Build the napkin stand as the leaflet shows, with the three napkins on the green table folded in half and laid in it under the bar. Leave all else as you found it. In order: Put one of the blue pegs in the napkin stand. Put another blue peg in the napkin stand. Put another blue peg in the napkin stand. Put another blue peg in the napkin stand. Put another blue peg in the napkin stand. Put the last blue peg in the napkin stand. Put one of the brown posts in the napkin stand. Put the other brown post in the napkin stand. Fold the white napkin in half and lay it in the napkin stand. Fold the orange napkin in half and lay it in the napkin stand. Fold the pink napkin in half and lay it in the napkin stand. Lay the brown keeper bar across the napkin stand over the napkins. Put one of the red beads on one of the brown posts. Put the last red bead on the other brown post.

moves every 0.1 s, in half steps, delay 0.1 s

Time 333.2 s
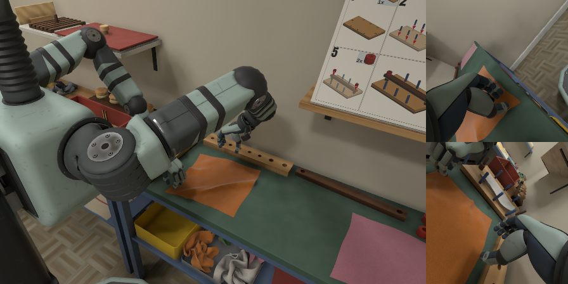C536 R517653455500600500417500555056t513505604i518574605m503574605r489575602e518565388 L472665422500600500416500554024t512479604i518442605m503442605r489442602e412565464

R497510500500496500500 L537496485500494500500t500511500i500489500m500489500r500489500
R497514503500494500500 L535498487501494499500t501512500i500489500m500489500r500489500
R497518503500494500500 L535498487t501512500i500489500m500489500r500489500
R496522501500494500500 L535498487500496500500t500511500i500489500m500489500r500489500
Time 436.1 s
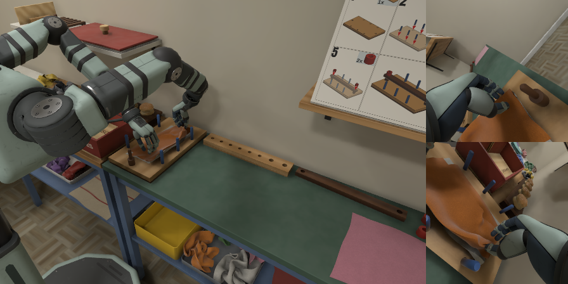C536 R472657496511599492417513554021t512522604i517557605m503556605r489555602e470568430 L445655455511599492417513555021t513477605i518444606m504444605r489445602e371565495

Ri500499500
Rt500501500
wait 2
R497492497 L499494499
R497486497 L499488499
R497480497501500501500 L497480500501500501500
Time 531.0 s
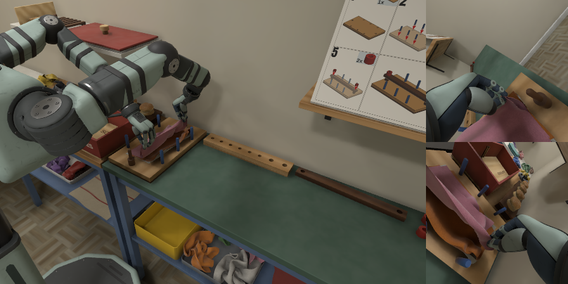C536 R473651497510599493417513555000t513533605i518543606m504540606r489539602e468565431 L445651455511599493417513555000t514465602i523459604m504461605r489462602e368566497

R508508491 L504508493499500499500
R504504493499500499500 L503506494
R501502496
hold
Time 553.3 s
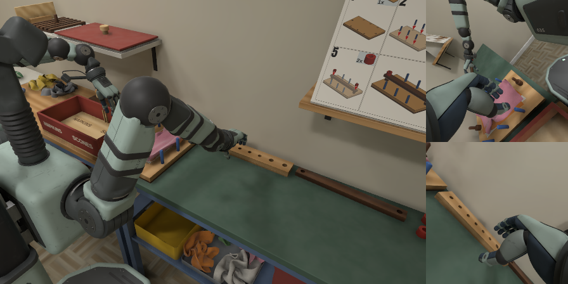C536 R525647441519594528552466579055t513505605i517574606m504574605r490574602e476563364 L420625465500600500416501555020t513478605i517444605m504445605r490444602e331581465

B500436500
B499434500
B499434500
B499436500
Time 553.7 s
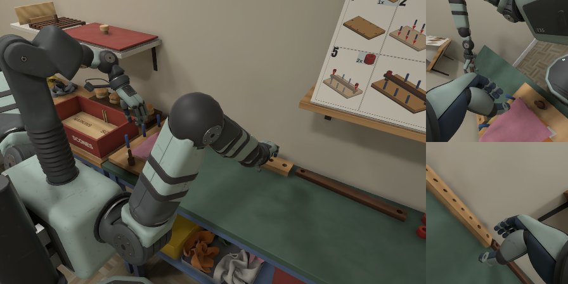C536 R550647425519594528552466579055t513505605i517574606m504574605r490574602e500563348 L444625449500600500416500555020t513478605i517444605m504445605r490444602e355581449

B499439500
B499444500
B500451500
B500459499
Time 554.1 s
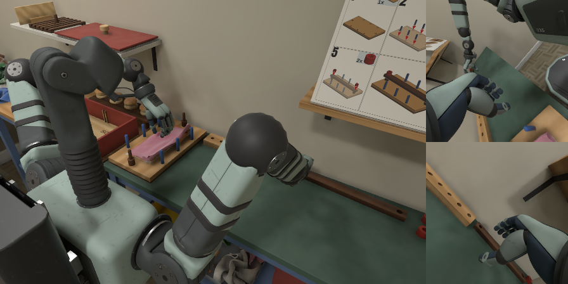C536 R571647411519594528552466579055t513505605i517574606m504574605r490574602e521563334 L465625434500600500416500555020t513478605i517444605m504445605r490444602e376581435

B500468499
B500478500
B500488501
hold
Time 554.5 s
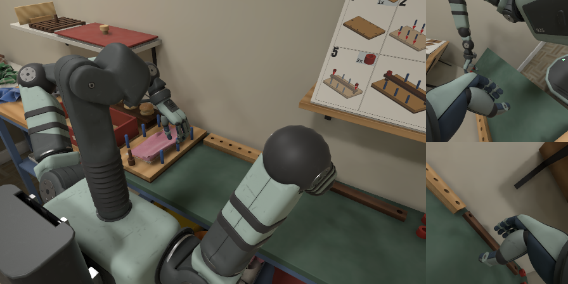C536 R580647405518594528552466579055t513505605i517574606m504574605r490574602e530563328 L474625429500600500416500555020t513478605i517444605m504445605r490444602e385581429

hold
hold
hold
hold
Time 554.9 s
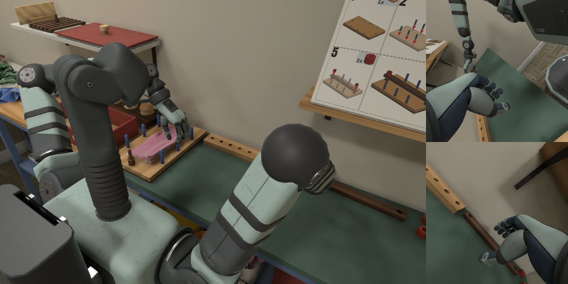C536 R579647405519594528552466579055t513505605i517574606m504574605r490574602e530563328 L473625429500600500416500555020t513478605i517444605m504445605r490444602e385581430

R506502500t500502500i500498500m500497500r500497500
R511506503499500501500t500504500i500497500m500496500r500496500
R518510504497500503500i500497500
R525514503496502501500t500503500i500499500m500499500
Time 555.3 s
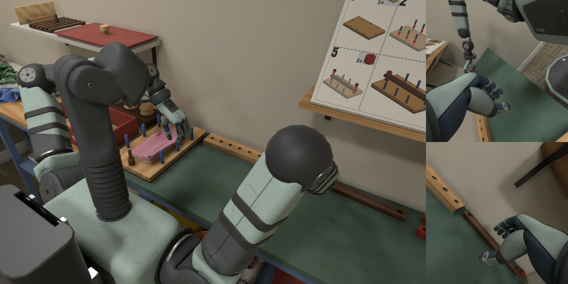C536 R582649406518595527552468579050t513508605i517571606m504570605r490571602e532564330 L474625429500600500416500555020t513478605i517444605m504445605r490444602e385581430

R533516504494502503500t500511499i500494500m500497500
R538520507496500504500t500500499i500499500m500499500
R547524510494502506500t500498500
R552526513493502504500m500501500
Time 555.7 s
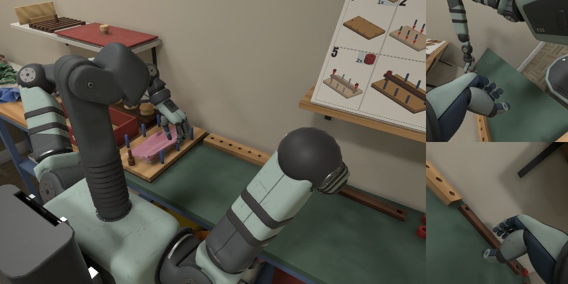C536 R591653408515596523554473580044t513511604i517569606m504569605r490571602e538568334 L474625429500600500416500555020t513478605i517444605m504445605r490444602e385581429

R552526515492502506500
R551526517492502506500
R548524520492502506500
R544520521492502506500
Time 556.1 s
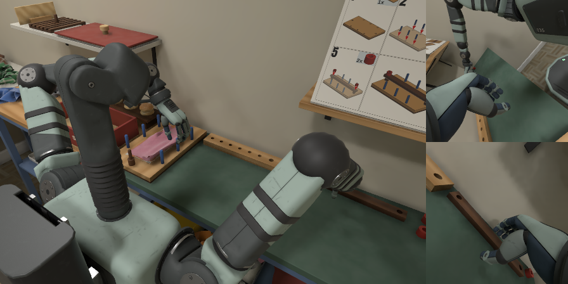C536 R602659412511598516556481581048t513509605i517570606m504569605r490571602e546575341 L474625429500600500416500555020t513478605i517444605m504445605r490444602e385581429

R538516521493502504500
R533512518494502503500
R527510515494502503500
R521508513496502504500
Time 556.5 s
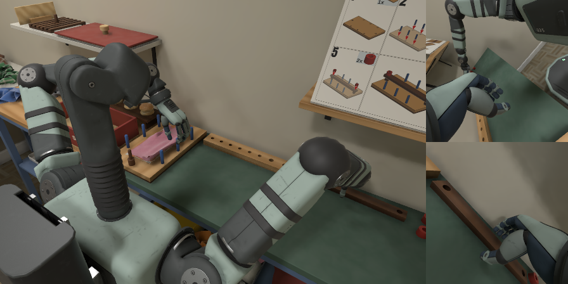C536 R610663416507599510558487581048t513509605i517570606m504569605r490571602e550581348 L474625429500600500416500555020t513478605i517444605m504445605r490444602e385581429

R514506508
R511504506497500500500
hold
R499498501500500500500
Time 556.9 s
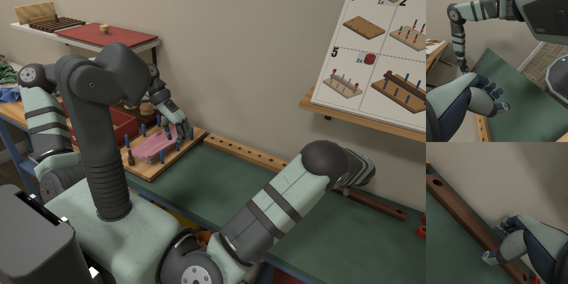C536 R613664418506599508558490581048t513509605i517570606m504569605r490571602e551584350 L474625429500600500416500555020t513478605i517444605m504445605r490444602e385581429

hold
R499498499
hold
R499500499
R500502500
R500502503499500501500
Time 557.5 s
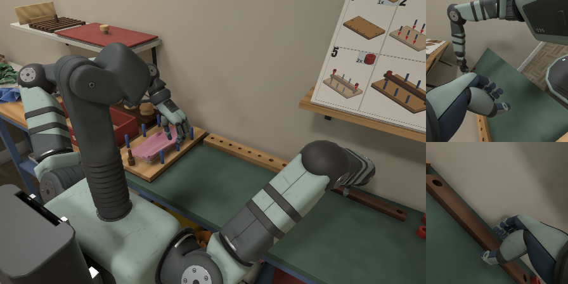C536 R613664418506599508558490581048t513509605i517570606m504569605r490571602e551584350 L474625429500600500416500555020t513478605i517444605m504445605r490444602e385581429

R500502506
R500504506497500500500
R501506504497500500500
R500506503499500501500
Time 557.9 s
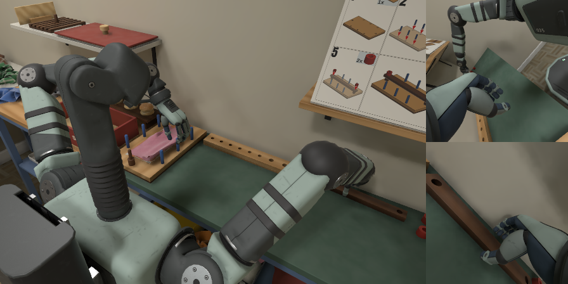C536 R613666419505600507558492581048t513509605i517570606m504569605r490571602e552586352 L474625429500600500416500555020t513478605i517444605m504445605r490444602e385581429

R500506503
R500506503499502501500
R500508500
R499508499
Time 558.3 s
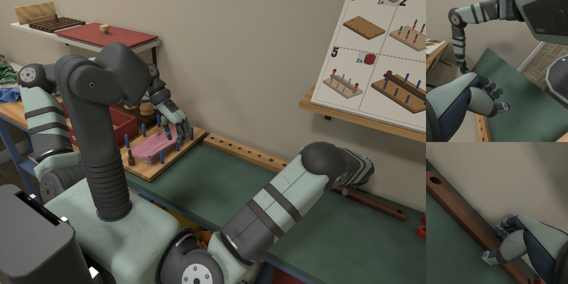C536 R613667420504600506559493581047t513509605i517570606m504569605r490571602e552587353 L474625429500600500416500555020t513478605i517444605m504445605r490444602e385581429

R499510499
R500508500
R500508500
R499498499
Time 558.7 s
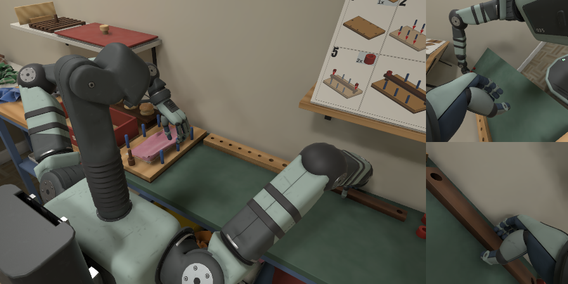C536 R613669420504600506559493580047t513509605i517570606m504569605r490571602e553588353 L474625429500600500416500555020t513478605i517444605m504445605r490444602e385581429

Rm499502500
hold
hold
hold
hold
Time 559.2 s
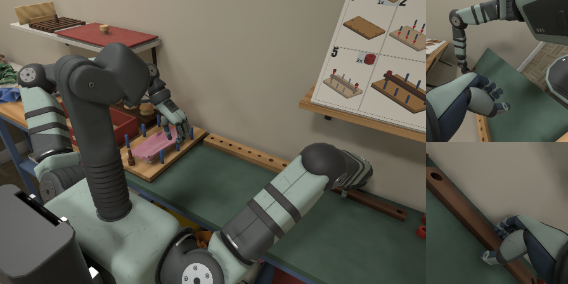C536 R613669420504600506559493581048t513509605i517570606m503570605r490571602e553588353 L474625429500600500416500555020t513478605i517444605m504445605r490444602e385581429

hold
R499500499
R497502497499500501500m500501500
R497504497
R497506497m501500500
R497506497
R499504499
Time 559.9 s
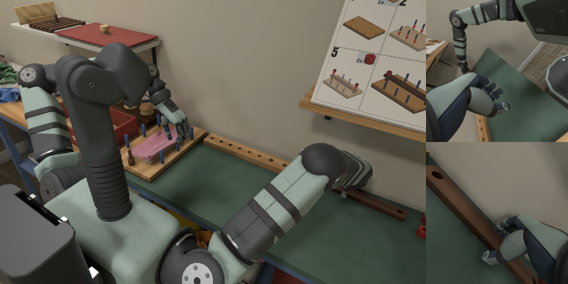C536 R613671420503600505559494581048t513509605i517570606m503570605r490571602e553589354 L474625429500600500416500555020t513478605i517444605m504445605r490444602e385581429

R499502499m500499500
R499504499
R499506499
R499498499
hold
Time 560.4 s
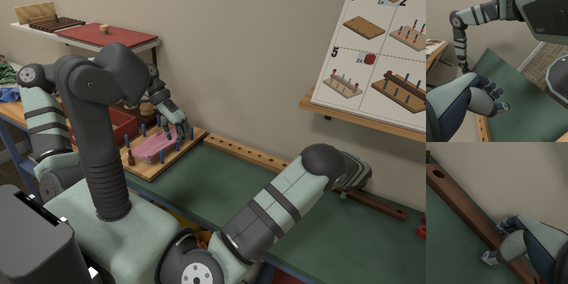C536 R613671420503600505559494581048t513509605i517570606m504570605r490571602e553589354 L474625429500600500416500555020t513478605i517444605m504445605r490444602e385581429

hold
hold
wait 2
R497500497496500501500t500502500i500498500m500497500r500497500
R497500497492500506500t500504500i500496500m500495500r500495500
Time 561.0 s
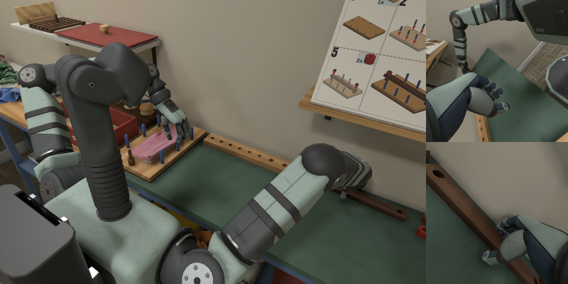C536 R613671420503600504559495581048t513509605i517570606m504570605r490570602e553589354 L474625429500600500416500555020t513478605i517444605m504445605r490444602e385581429

Rt500504500m500499500r500495500
Rt500504500i500495500m500501500r500495500
Rt500504500i500495500r500495500
Rt500504500i500500499r500501500
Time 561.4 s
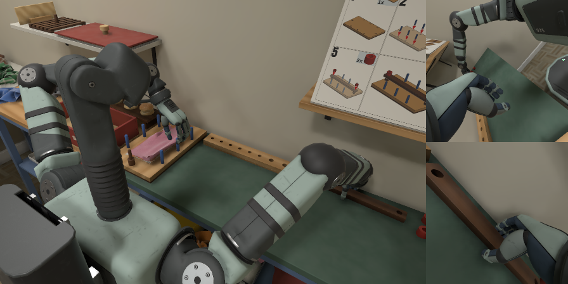C536 R613671419501600501559499581041t513513605i517565606m504568605r490565602e553589355 L474625429500600500416500555020t513478605i517444605m504445605r490444602e385581429

Rt500504500i500501500r500502500
Rt500504500
Rt500505500
hold
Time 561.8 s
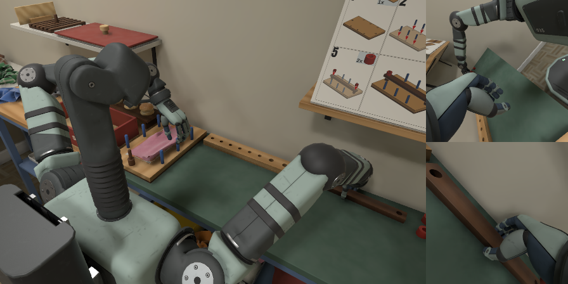C536 R613671419501600501559499581036t513519605i517566606m504569605r490566602e553589355 L474625429500600500416500555020t513478605i517444605m504445605r490444602e385581429

Rt500504500
Rt500504499i500496500m500498500r500499500
Rt501513496i500491498m500495499r500498500
Rt502523492i500485497m500492498r500497500
Rt503528488i500482495m500492498r500496499
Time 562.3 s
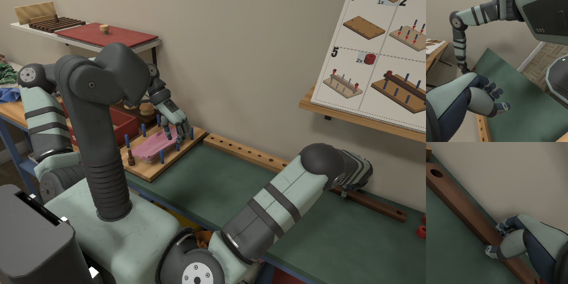C536 R613671419501600501559499581029t513523604i518564605m504565605r490565602e553589355 L474625429500600500416500555020t513478605i517444605m504445605r490444602e385581429

R499498499t502527489r500495499
Rt502527489i499480495m500492498
hold
hold
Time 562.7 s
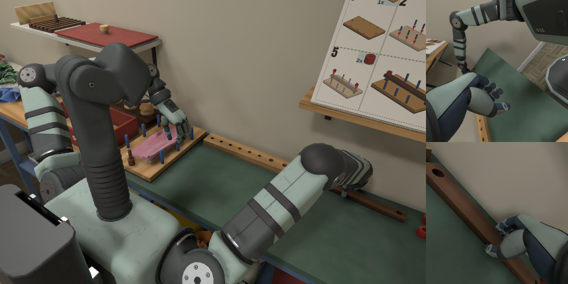C536 R613671419501600501559499581028t513523604i517564605m503565605r489565602e553589355 L474625429500600500416500555020t513478605i517444605m504445605r490444602e385581429

R499494499i500481495
R497488497
R497480494
R496476493
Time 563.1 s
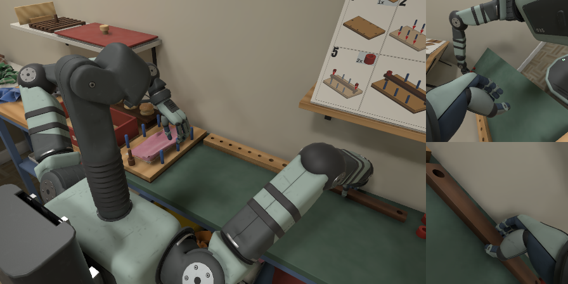C536 R613669419501600501559499581028t513523604i517564605m503564605r489564602e552588354 L474625429500600500416500555020t513478605i517444605m504445605r490444602e385581429

R490474487501498499500
R486476480503498497500
R480478472504498499500
R476480468504498499500
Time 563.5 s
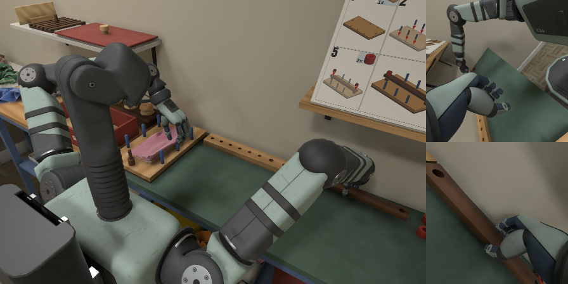C536 R610665415502600503558496581028t513523604i517564605m503564605r489564602e550583350 L474625429500600500416500555020t513478605i517444605m504445605r490444602e385581429

R476480465504498496500
R476482465504498496500
R476482465506498497500
R476480465506498497500
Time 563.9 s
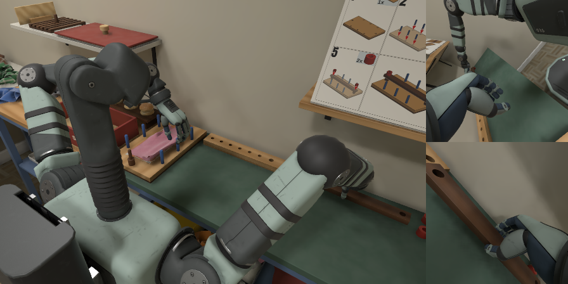C536 R605661408505600507557492582028t513523604i517564605m503564605r489564602e547576342 L474625429500600500416500555020t513478605i517444605m504445605r490444602e385581429

R477482466504498496500
R477482469504498496500
R480484472504498499500
R483486477504498499500
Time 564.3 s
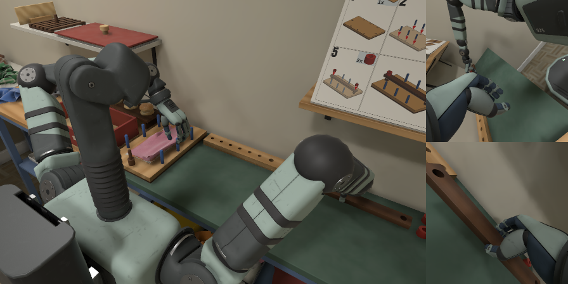C536 R600657401507599511555487582028t513523604i517564605m503564605r489564602e543571335 L474625429500600500416500555020t513478605i517444605m504445605r490444602e385581429

R486488480
R489490483501500499500
R490492487503500497500
R493494490
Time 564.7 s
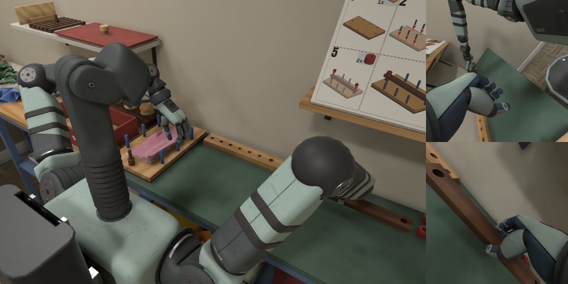C536 R598656398508599513555485582028t513523604i517564605m503564605r489564602e541569331 L474625429500600500416500555020t513478605i517444605m504445605r490444602e385581429

hold
hold
R499498499
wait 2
B500506500
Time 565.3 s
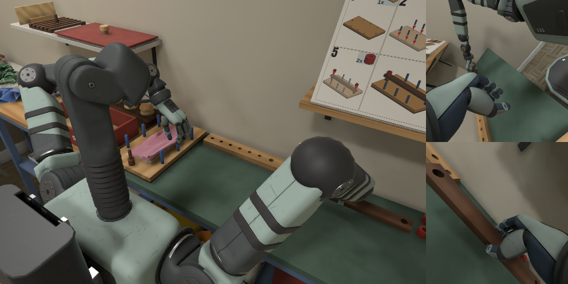C536 R598655397509599513555485582028t513523604i517564605m503564605r489564602e541569330 L474625429500600500416500555020t513478605i517444605m504445605r490444602e385581429

B500517500
B500529500
B500540500
B500549501
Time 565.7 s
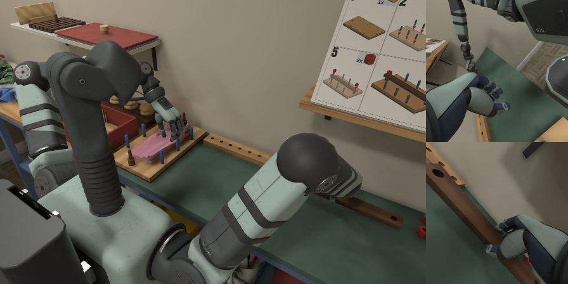C536 R588656403508599513555485582028t513523604i517564605m503564605r489564602e531569337 L464625435500600500416500555020t513478605i517444605m504445605r490444602e375581436

B500556501
B500560500
B500563500
B500564501
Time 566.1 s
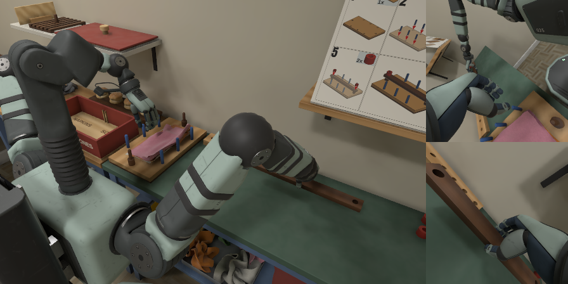C536 R566655418508599513554485582028t513523604i517564605m503564605r489564602e509569351 L442625450500600500416500555020t513478605i517444605m504445605r490444602e353581450

B500562501
B500557500
B500551500
B500542500
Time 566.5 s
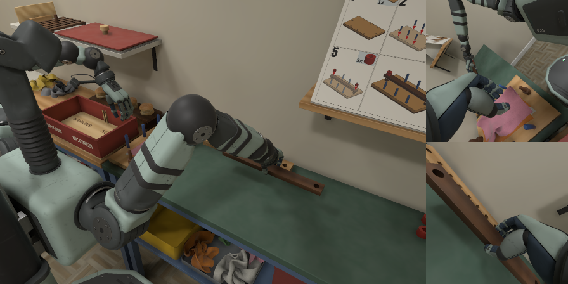C536 R544655432509599513554485583028t513523604i517564605m503564605r489564602e488569365 L420625464500600499416501554020t513478605i517444605m504445605r490444602e331581464

B500532500
B500521500
B500510500
hold
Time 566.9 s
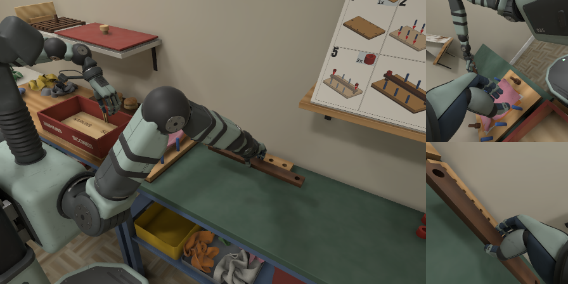C536 R535655438509599513554485583028t513523604i517564605m503564605r489564602e479569371 L411625470500600499416501554020t513478605i517444605m504445605r490444602e323581470

hold
hold
hold
hold
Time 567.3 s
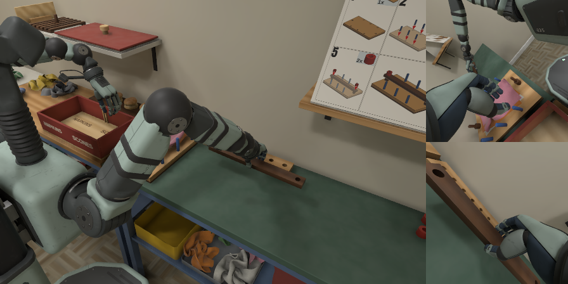C536 R536655437508599513554485582028t513523604i517564605m503564605r489564602e479569371 L412625469500600500416500555020t513478605i517444605m504445605r490444602e323581470

hold
hold
R494494500500498500500t501527489m501493499r501495499
R487490501500494500500
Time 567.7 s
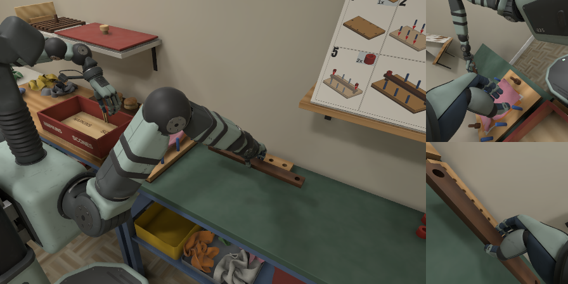C536 R536655438508599513554485583028t513523604i517564605m503564605r489564602e479569371 L412625469500600500416500554020t513478605i517444605m504445605r490444602e323581470

R479486504500490500500
R473482504499488501500
R467478507497486500500
R463476508497482500500
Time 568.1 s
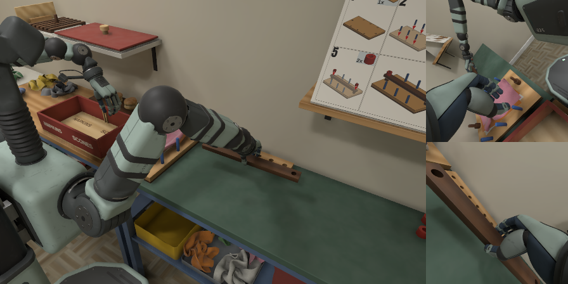C536 R530652439507599512546486587028t513523604i518564605m504564605r490564602e476567369 L412625469500600500416500555020t513478605i517444605m504445605r490444602e323581470

R456474510499478501500
R449474511499476501500
R445478513497476500500
R443482514496476501500
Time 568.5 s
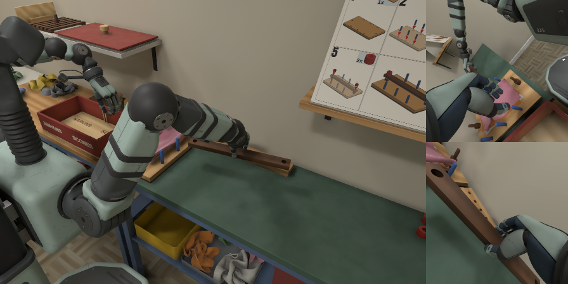C536 R520647442504599511531488594028t513523604i518564605m504564605r490564602e472565368 L412625469500600500416500555020t513478605i517444605m504445605r490444602e323581470

R445486516496474501500
R446490514497474500500
R446490514497474500500
R445490513496474501500
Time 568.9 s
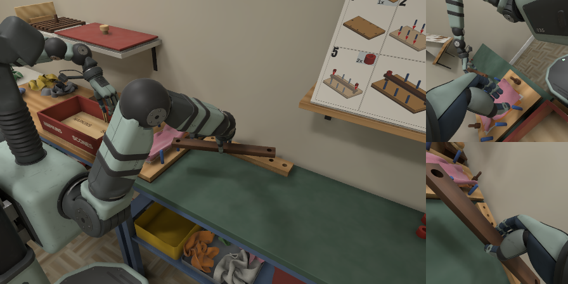C536 R508645445502600509511491599028t513523604i518564605m504564605r490564602e469563368 L412625469500600500416500555020t513478605i517444605m504445605r490444602e323581470

R443492514496474501500
R445492516497474500500
R446492517497474500500
R446492520497474500500
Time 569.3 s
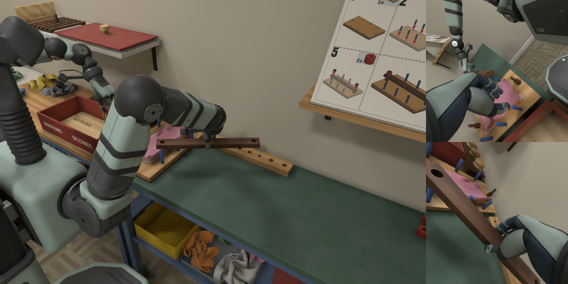C536 R496644449500600506491494599028t513523604i518564605m504564605r490564602e467562370 L412625469500600500416500555020t513478605i517444605m504445605r490444602e323581470

R449494523497474500500
R451494524499474499500
R451494524499474499500
R451492524500472500500
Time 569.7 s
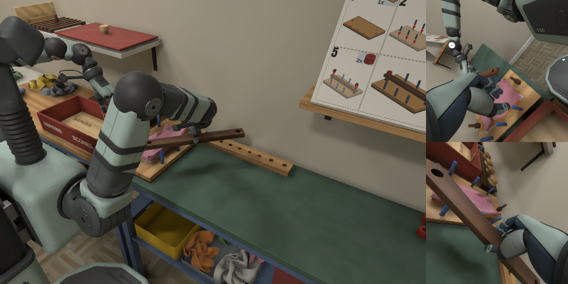C536 R484643455499600504471496596028t513523604i518564605m504564605r490564602e466562374 L412625469500600500416500555020t513478605i517444605m504445605r490444602e323581470

R453494524500472500500
R453494527499474499500
R453494527499474499500
R452494525500474500500
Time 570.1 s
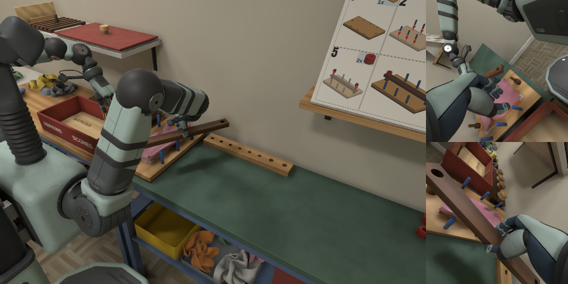C536 R474642461499600503452497588028t513523604i518564605m504564605r490564602e466563380 L412625469500600500416500555020t513478605i517444605m504445605r490444602e323581470

R453494527500474500500
R455494528499472499500
R456496530499472499500
R458496531500474500500
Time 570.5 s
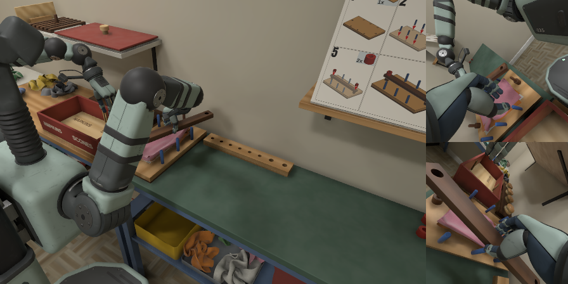C536 R464641468499600501434499575028t513523604i518564605m504564605r490564602e466566387 L412625469500600500416500555020t513478605i517444605m504445605r490444602e323581470

R460496531500476500500
R462496530500476500500
R467498527500478500500
R473498524500482500500
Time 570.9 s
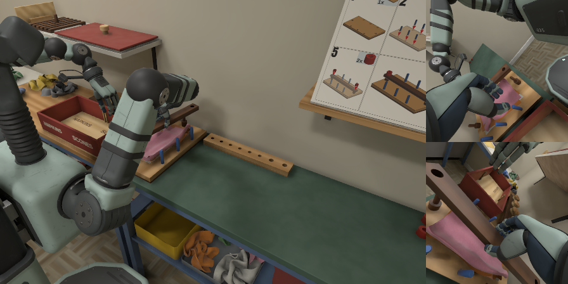C536 R456641475499600501422499562028t513523604i518564605m504564605r490564602e466570396 L412625469500600500416500554020t513478605i517444605m504445605r490444602e323581470

R479496518500486500500
R482498513500488500500
R484498510501490499500
R490498507501494499500
